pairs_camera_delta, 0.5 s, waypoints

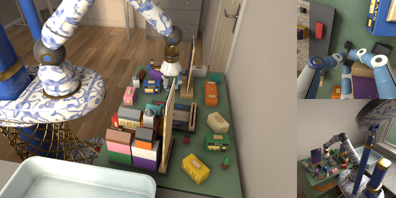R 96 -48 953, 1 76 65, 48 -57 66, 8, tips 0 -8 147, 13 6 147, -12 7 148. Base. Camera 649, -1 -76 -65

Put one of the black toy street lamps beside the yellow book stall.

position x=-10 y=-12 z=-25 rotation rx=+0.0 ry=-1.5 rz=-1.3 grip=-8 thumb thumb_x=+0 thumb_y=+4 thumb_z=-2 index index_x=-8 index_y=-2 index_z=-4 middle middle_x=+8 middle_y=-3 middle_z=-4
